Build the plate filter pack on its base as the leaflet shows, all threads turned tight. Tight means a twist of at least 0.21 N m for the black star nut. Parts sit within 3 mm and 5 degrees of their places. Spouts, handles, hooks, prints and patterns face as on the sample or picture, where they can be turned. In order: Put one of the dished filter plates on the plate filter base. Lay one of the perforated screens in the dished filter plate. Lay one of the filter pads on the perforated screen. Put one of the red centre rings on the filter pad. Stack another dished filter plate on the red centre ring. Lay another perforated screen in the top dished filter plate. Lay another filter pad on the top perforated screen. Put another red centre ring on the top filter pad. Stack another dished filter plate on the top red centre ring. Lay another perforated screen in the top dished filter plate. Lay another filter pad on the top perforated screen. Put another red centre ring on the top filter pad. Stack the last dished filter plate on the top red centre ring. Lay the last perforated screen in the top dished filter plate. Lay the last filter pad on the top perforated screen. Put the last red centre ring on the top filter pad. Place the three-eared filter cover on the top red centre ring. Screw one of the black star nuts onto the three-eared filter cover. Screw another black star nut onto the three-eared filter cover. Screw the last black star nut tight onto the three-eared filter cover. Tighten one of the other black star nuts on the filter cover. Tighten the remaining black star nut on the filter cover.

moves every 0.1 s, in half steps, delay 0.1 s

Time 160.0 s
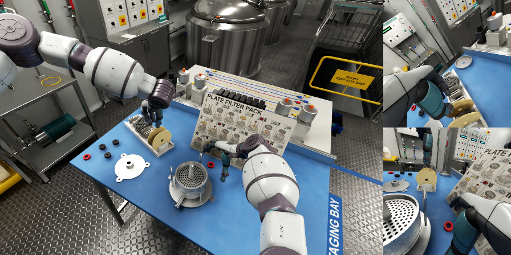C543 R528684383465593487464500593119t521472643i530644645m506644646e539609260 L458655422501600500569499428020t521462654i530422654m506422655e372556397

hold
hold
hold
Ri499499501m500498500
Rt500503502i497496503m500480503
Rt501507506i494491506m500437489
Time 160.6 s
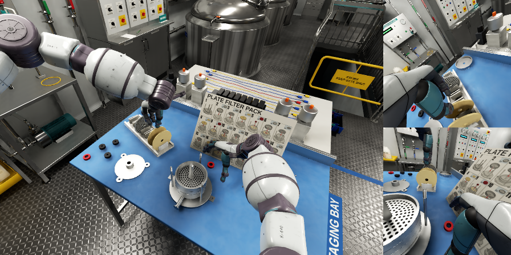C543 R528684383465593487464500593119t521472643i530644645m506644646e539609260 L457656422500600501569500428020t521462654i530422654m506422655e372556397

Rt502512508i493487507m502420462
Rt502512506m503437448
Rt499508503
Ri499498501m501493485
Rm500498493
